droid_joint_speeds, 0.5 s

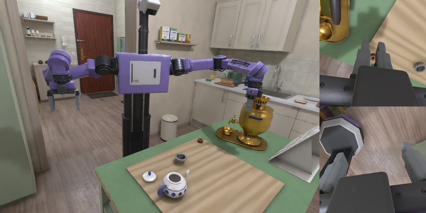R joints 141 114 56 132 -35 -148 83, 320 -430 284, 0 0 -100, 0 -100 0, 94. L joints 123 71 55 84 -45 -108 81, 509 486 285, -1 1 -100, 60 -80 -1, 13. Torso joints 834. Base. Camera 1149 -284 578, -88 34 -34, 34 94 6

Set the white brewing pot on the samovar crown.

[0.00, 0.00, 0.00, 0.00, 0.00, 0.00, 0.00, 0.00, -0.41, -0.46, 0.07, -0.09, -0.12, 0.48, -0.36, 0.86, 0.000, 0.000, 0.000, 0.000]
